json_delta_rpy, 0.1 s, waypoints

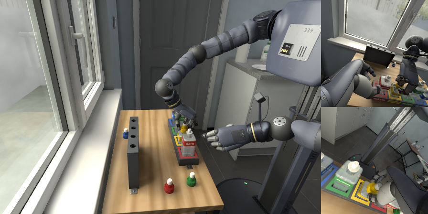R 471 -110 107, 1 -1 -100, -97 25 -1, 26, tips 15 24 124, 25 64 126, 6 66 125, -10 43 56, -22 42 51. L 446 55 180, 16 -80 -57, -98 -19 0, 16, tips 15 -25 124, 15 -69 125, 6 -43 74, -10 -40 66, -22 -39 60. Camera 775 546 556, -25 -86 -44, -97 26 3

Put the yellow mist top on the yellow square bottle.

{"right": {"position": {"x": 0.7, "y": 1.8, "z": -1.9}, "rotation": {"roll": 0.8, "pitch": 0.3, "yaw": -36.7}, "grip": 0.12, "thumb": {"thumb_x": 2.1, "thumb_y": 20.7, "thumb_z": -5.2}, "index": {"index_x": -2.2, "index_y": -11.5, "index_z": -3.9}, "middle": {"middle_x": -0.2, "middle_y": -8.7, "middle_z": -3.4}, "ring": {"ring_x": -0.1, "ring_y": 0.2, "ring_z": -0.1}, "little": {"little_x": 0.6, "little_y": 0.1, "little_z": 0.8}}, "left": {"position": {"x": -0.1, "y": -0.4, "z": 0.0}, "rotation": {"roll": 0.0, "pitch": 0.0, "yaw": -0.2}, "thumb": {"thumb_x": 0.1, "thumb_y": 0.3, "thumb_z": 0.0}, "index": {"index_x": 0.0, "index_y": 1.0, "index_z": -0.1}, "middle": {"middle_x": 0.0, "middle_y": -0.4, "middle_z": 0.0}, "ring": {"ring_x": 0.0, "ring_y": 0.0, "ring_z": -0.1}, "little": {"little_x": 0.7, "little_y": 0.0, "little_z": -0.7}}}
